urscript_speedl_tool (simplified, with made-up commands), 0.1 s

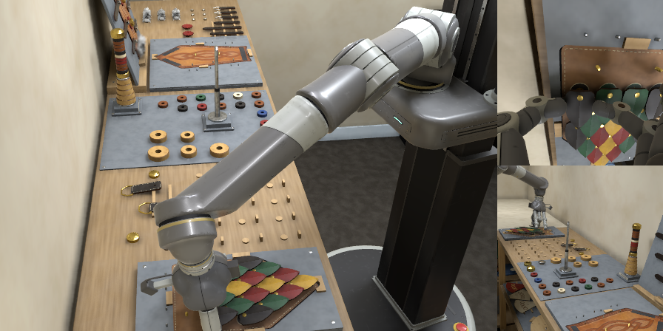R -52 828 662, 13 98 15, -15 -13 98, 34, tips 0 -30 158, 30 115 164, 0 27 160, -30 115 164. Base. Camera 861, 1 59 81, 100 -2 0

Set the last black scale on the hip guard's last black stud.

speedl(in_tool([0.000, 0.000, 0.000, 0.00, 0.00, 0.00]), a=5)
rq_move(204)
set_thumb([0.000, 0.000, 0.000])
set_index([0.000, 0.000, 0.000])
set_middle([0.000, 0.000, 0.000])
set_ring([0.000, 0.000, 0.000])
set_base([0.000, 0.000, 0.00])
